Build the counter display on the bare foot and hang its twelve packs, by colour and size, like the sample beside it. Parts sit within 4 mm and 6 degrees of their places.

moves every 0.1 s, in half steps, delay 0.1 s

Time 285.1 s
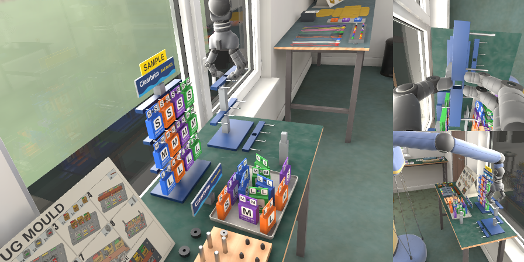C529 R518607535502600498589497454020t500477658i515520660m485519660e608481489

R498496501
R503494498
hold
hold
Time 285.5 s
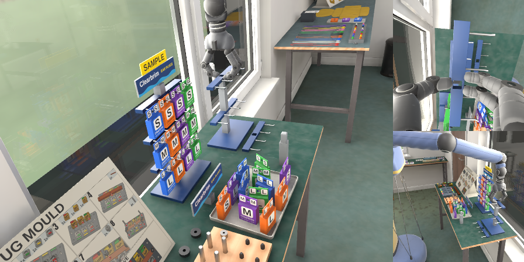C529 R516607537502600498589498454020t500477658i515520660m485519660e604482488

hold
hold
hold
hold
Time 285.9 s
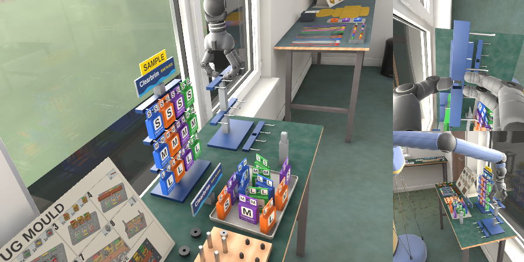C529 R515607537502600498589498454020t500477658i515520660m485519660e604482487

hold
R502500496
R502506496
R501508494
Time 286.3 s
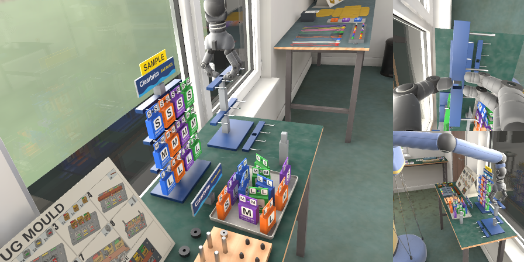C529 R516608537502600498589498454020t500477658i515520660m485519660e604482488

R499508496
R499506496
R502508496
R502508496498500501500
